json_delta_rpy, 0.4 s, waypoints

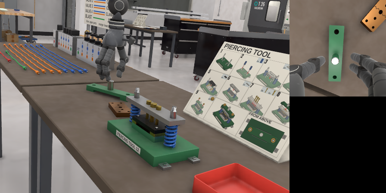R 835 197 91, -1 0 -100, -84 -54 1, 64, tips 0 -44 176, 15 42 178, -15 42 178. Base. Camera 427 -1002 360, 41 87 -27, 91 -40 10

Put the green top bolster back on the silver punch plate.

{"arm": {"position": {"x": 0.5, "y": 11.9, "z": -3.1}, "rotation": {"roll": 0.3, "pitch": -0.4, "yaw": 0.2}, "thumb": {"thumb_x": 0.0, "thumb_y": -0.5, "thumb_z": 0.0}, "index": {"index_x": 0.0, "index_y": 0.4, "index_z": 0.0}, "middle": {"middle_x": 0.0, "middle_y": 0.4, "middle_z": 0.1}}}
